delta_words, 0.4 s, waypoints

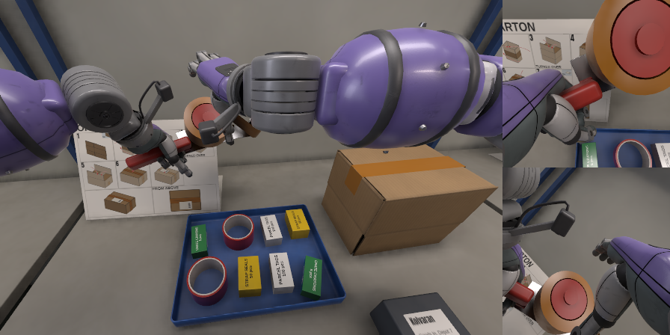R -78 141 384, -27 74 61, -45 -66 60, 96, tips 15 -30 112, 21 123 112, 4 124 113, -12 125 110. L -151 282 365, 49 87 -4, 43 -27 -86, 0, tips 14 -36 124, 17 -36 89, 6 -37 67, -10 -35 61. Base. Head -8 37. Camera 511, 0 60 80, 100 0 0

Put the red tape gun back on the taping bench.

R left 23 down 61 away 54 ccw 1t500499500i500500500m500500500r500500500 L left 1 up 2 tipaway 1t503486497i497507491m501497493r500497495 B500500500
